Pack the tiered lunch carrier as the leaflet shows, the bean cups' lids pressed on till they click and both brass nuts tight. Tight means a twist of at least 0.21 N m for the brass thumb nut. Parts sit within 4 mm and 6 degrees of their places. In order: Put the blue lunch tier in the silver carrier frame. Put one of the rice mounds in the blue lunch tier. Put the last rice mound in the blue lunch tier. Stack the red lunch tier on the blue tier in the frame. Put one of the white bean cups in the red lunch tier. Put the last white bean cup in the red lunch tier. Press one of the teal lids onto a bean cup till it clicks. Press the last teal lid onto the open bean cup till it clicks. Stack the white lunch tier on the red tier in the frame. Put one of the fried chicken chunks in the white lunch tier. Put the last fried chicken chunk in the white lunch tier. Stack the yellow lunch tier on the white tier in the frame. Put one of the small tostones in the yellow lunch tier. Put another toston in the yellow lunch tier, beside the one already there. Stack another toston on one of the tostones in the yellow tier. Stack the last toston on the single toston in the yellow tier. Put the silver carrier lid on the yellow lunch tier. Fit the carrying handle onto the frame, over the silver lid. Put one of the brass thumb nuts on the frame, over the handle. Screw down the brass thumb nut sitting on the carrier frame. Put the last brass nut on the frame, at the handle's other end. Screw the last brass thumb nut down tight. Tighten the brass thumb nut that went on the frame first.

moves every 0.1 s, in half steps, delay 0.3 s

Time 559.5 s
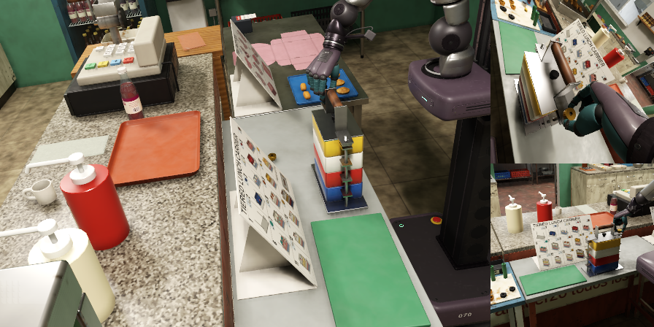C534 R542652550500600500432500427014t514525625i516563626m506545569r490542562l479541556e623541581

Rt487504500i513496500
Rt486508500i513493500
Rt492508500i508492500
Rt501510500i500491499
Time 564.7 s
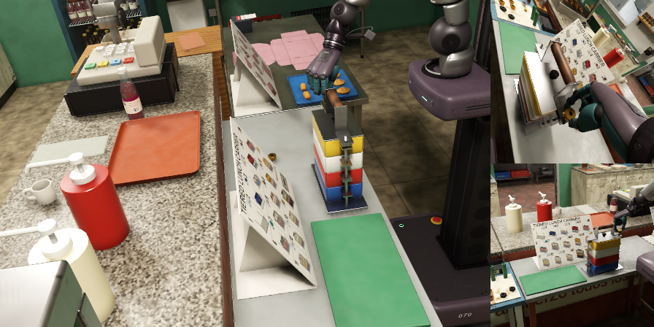C534 R542652550500600500432500427006t502530625i526557625m506545569r490542562l479541556e623541581

Rt511513497
Ri498489496
Rt503498500i498503500
Rt502496500i499505500
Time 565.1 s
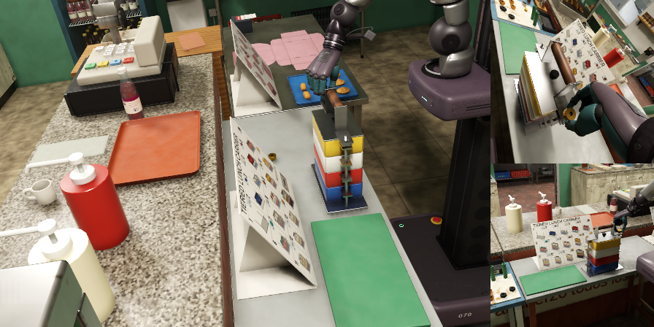C534 R542653550500600500432500427012t510526625i518561625m506545569r490542562l479541556e622541581

Rt499496499i501504500
Rt493499499i506502500
Rt487503500i512497500
Rt486507500i514493500
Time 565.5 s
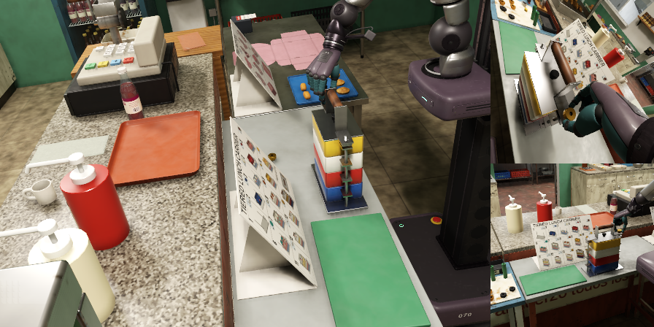C534 R542653550500600500432500427017t514523625i516565625m506545569r490542562l479541556e622541581

Rt490508500i509492500
Rt499510500i501491499
Rt507512499i495489497
Rt511512499i493488496
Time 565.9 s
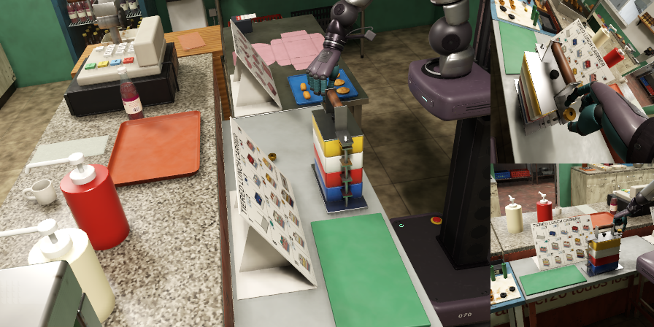C534 R542653550500600500432500427012t500526625i530561625m506545569r490542562l479541556e622541581

Rt511508500i494491497
Rt511507500i494492497
Rt511508499
Rt512508498i494492496
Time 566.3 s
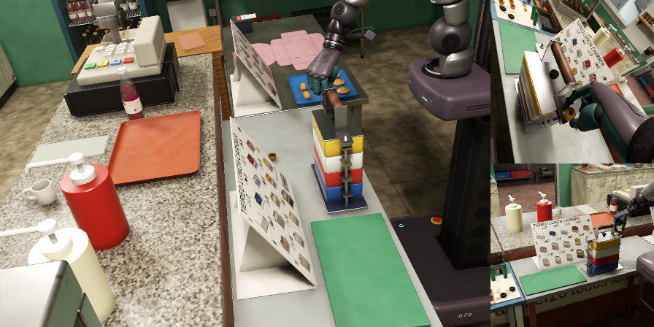C534 R542653550500600500432500427003t501532625i529555625m506545569r490542562l479541556e622541581

Rt513509498i494492496
Rt513510497i493492495
Rt513512497i494491496
Rt512513497i495490496
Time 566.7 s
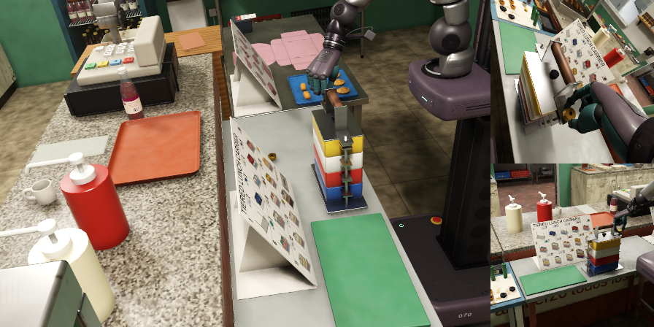C534 R542653550500600500432500427007t503529625i525558625m506545569r490542562l479541556e622541581

hold
Rt504500500i498501500
Rt502497499i500504500
Rt501496499i501505500
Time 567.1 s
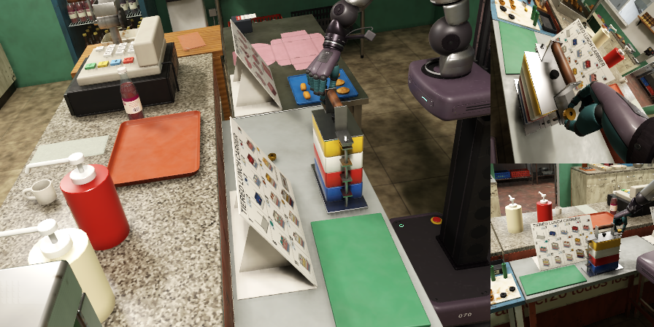C534 R542653550500600500432500427013t512525625i516562625m506545569r490542562l479541556e622541581

Rt496498500i504503500
Rt490501500i510499500
Rt485506500i513494500
Rt487508500i512492500
